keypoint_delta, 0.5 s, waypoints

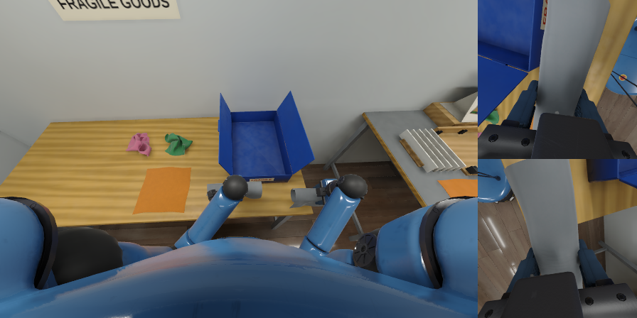R 352 683 238, 0 98 21, 0 -21 98, 56. L -14 662 259, -2 94 34, 5 35 -94, 55. Base. Head 0 58. Camera 830, 0 85 53, 100 0 0

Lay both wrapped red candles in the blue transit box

R513499498499498515497500493 L574494514499496514501501494 B500500500
